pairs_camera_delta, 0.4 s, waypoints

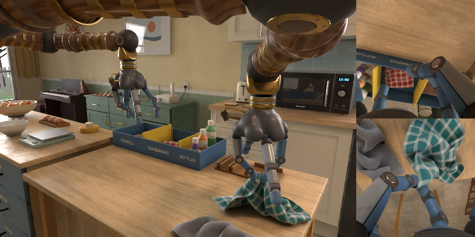R 204 149 666, 1 98 22, 100 0 -4, 0, tips 0 -5 176, 146 0 158, 0 14 178, -146 0 158. L -184 -10 1008, 1 98 22, -92 9 -37, 75, tips 0 -10 164, 125 0 171, 0 -105 179, -52 0 179. Base. Camera 437, 0 -97 -23

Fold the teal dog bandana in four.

R: position x=+7 y=+6 z=-5 rotation rx=+0.7 ry=+0.6 rz=+0.7 thumb thumb_x=+0 thumb_y=+6 thumb_z=-4 index index_x=+0 index_y=+0 index_z=+0 middle middle_x=+0 middle_y=-13 middle_z=-7 ring ring_x=+0 ring_y=+0 ring_z=+0 | L: position x=+8 y=+1 z=-6 rotation rx=+0.3 ry=-0.1 rz=+0.3 thumb thumb_x=+0 thumb_y=-1 thumb_z=+0 index index_x=-1 index_y=+0 index_z=+1 middle middle_x=+0 middle_y=+0 middle_z=+0 ring ring_x=-1 ring_y=+0 ring_z=+0 | base forward=+0 left=-57 turn_left=+0.1
